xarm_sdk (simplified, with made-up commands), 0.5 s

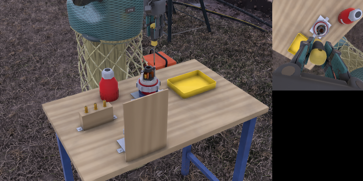R 616 -136 328, 0 1 -100, -96 -29 0, 31. Base. Camera 1723 -943 913, -71 45 -54, 55 84 -2
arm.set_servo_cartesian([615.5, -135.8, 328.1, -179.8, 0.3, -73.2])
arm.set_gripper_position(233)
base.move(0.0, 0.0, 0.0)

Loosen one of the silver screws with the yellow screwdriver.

arm.set_servo_cartesian([615.5, -135.8, 315.7, -179.9, 0.5, -60.2])
arm.set_gripper_position(163)
base.move(-0.1, 0.0, 0.0)
